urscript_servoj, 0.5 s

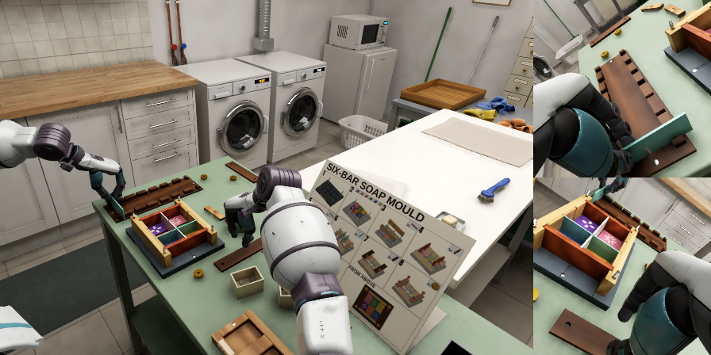R joints 122 57 -73 105 108 -70 -29, 721 -183 75, 0 0 -100, 26 97 0, 14, tips 22 34 153, 23 82 155, 8 54 93. L joints 144 77 -100 129 73 -64 42, 647 296 51, 0 0 -100, -97 25 0, 0, tips 21 -49 153, 33 -68 154, 9 -67 154. Torso joints 255. Base. Camera 116 -647 728, 72 46 -52, 56 -83 4
servoj([2.1323, 0.9922, -1.2704, 1.8284, 1.8809, -1.2238, -0.4997]) # right
rq_move(224) # right
set_thumb([0.022, 0.034, 0.153]) # right
set_index([0.023, 0.082, 0.155]) # right
set_middle([0.008, 0.054, 0.093]) # right
servoj([2.5174, 1.3521, -1.7409, 2.2572, 1.2777, -1.1117, 0.7356]) # left
rq_move(255) # left
set_thumb([0.021, -0.049, 0.153]) # left
set_index([0.033, -0.068, 0.154]) # left
set_middle([0.009, -0.067, 0.154]) # left
set_torso([0.255])
set_base([0.000, 0.000, 0.0000])

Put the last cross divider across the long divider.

servoj([2.1310, 0.9927, -1.2705, 1.8274, 1.8814, -1.2232, -0.5016]) # right
set_thumb([0.021, 0.033, 0.153]) # right
set_middle([0.008, 0.055, 0.093]) # right
servoj([2.5772, 1.3155, -1.7255, 2.2254, 1.3913, -1.1257, 0.6275]) # left
set_thumb([0.022, -0.060, 0.149]) # left
set_index([0.033, -0.063, 0.153]) # left
set_middle([0.009, -0.060, 0.152]) # left
